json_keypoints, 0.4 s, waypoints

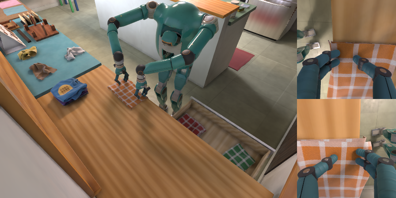R 481 -210 799, 1 1 -100, -98 18 0, 40, tips 0 -28 145, 12 29 147, -12 28 147. L 522 10 799, 5 0 -100, 98 -20 5, 28, tips 0 23 146, 12 -22 147, -12 -23 147. Base. Camera 1222 575 1761, -54 -39 -74, -58 82 0
{"right": {"points": [480.6, -211.6, 918.8, 510.7, -215.5, 798.9, 452.0, -204.7, 798.7], "thumb": [0.0, -28.4, 144.9], "index": [11.5, 28.7, 147.0], "middle": [-11.5, 27.8, 146.9]}, "left": {"points": [515.6, 10.7, 919.3, 545.8, 5.6, 800.8, 498.5, 15.3, 798.2], "thumb": [0.0, 23.0, 145.6], "index": [11.5, -22.2, 146.8], "middle": [-11.5, -22.5, 146.7]}, "base": [0.0, 0.0, 0.000]}

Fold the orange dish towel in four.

{"right": {"points": [479.4, -211.4, 917.7, 510.2, -215.4, 797.9, 450.2, -204.4, 797.6], "thumb": [0.0, -28.8, 145.0], "index": [11.5, 31.4, 147.4], "middle": [-11.5, 28.2, 146.4]}, "left": {"points": [515.6, 10.7, 917.4, 546.6, 5.3, 798.9, 497.7, 15.3, 796.2], "thumb": [0.0, 23.3, 145.6], "index": [11.5, -25.8, 148.1], "middle": [-11.5, -22.1, 146.8]}, "base": [0.2, 0.0, 0.000]}
